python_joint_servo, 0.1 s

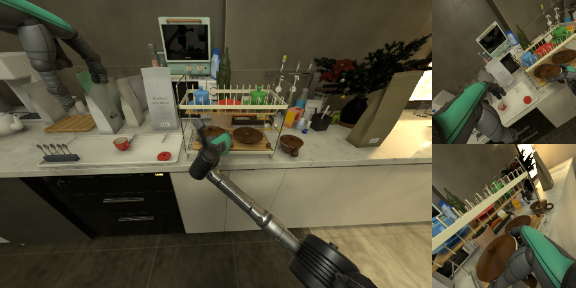R joints 42 3 -49 95 -38 -80 138, 626 14 156, 87 37 -33, 40 -92 3, 95, tips 14 -14 122, 20 98 125, 3 94 126, -13 89 122, -28 87 109. L joints 112 70 -57 122 83 -99 48, 421 247 398, 17 1 -98, -98 0 -17, 76, tips 15 -1 125, 24 -92 125, 7 -92 125, -10 -40 66, -21 -39 60. Torso joints 260. Base. Head 0 30. Camera 139 0 469, 81 0 -59, 0 -100 0
right.servo_j([0.728, 0.051, -0.860, 1.656, -0.665, -1.399, 2.409])
right.gripper.move(0.095)
right.move_thumb(0.014, -0.014, 0.122)
right.move_index(0.020, 0.098, 0.125)
right.move_middle(0.003, 0.094, 0.126)
right.move_ring(-0.013, 0.089, 0.122)
right.move_little(-0.028, 0.087, 0.109)
left.servo_j([1.957, 1.219, -0.991, 2.133, 1.451, -1.722, 0.846])
left.gripper.move(0.076)
left.move_thumb(0.015, -0.001, 0.125)
left.move_index(0.024, -0.092, 0.125)
left.move_middle(0.007, -0.092, 0.125)
left.move_ring(-0.010, -0.040, 0.066)
left.move_little(-0.021, -0.039, 0.060)
torso.move(0.260)
base.move(0.000, 0.000, 0.000)
head.move(0.001, 0.519)

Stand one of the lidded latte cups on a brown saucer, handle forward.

right.servo_j([0.821, 0.026, -0.832, 1.460, -0.654, -1.270, 2.471])
right.gripper.move(0.080)
right.move_thumb(0.015, 0.029, 0.127)
right.move_index(0.020, 0.071, 0.126)
right.move_middle(0.004, 0.067, 0.122)
right.move_ring(-0.012, 0.086, 0.123)
right.move_little(-0.028, 0.088, 0.109)
left.servo_j([1.958, 1.219, -0.989, 2.134, 1.453, -1.724, 0.846])
left.gripper.move(0.077)
left.move_thumb(0.015, -0.001, 0.124)
left.move_middle(0.006, -0.092, 0.125)
left.move_ring(-0.010, -0.040, 0.065)
left.move_little(-0.021, -0.039, 0.059)
head.move(0.002, 0.521)
